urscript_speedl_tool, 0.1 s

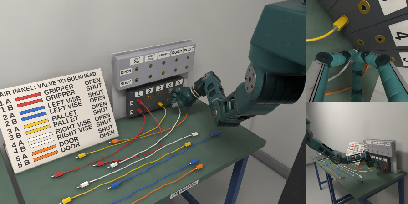R 137 674 1180, -40 60 69, 60 -40 70, 0, tips 0 -11 151, 0 0 146, -11 6 151. Base. Camera 739, 2 50 86, 100 -5 0

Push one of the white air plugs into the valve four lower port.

speedl(in_tool([0.005, -0.003, 0.017, 0.00, 0.00, 0.00]), a=5)
rq_move(223)
set_thumb([0.000, 0.000, 0.000])
set_index([0.000, 0.000, 0.000])
set_middle([0.000, 0.000, 0.000])
set_base([0.000, 0.000, 0.00])
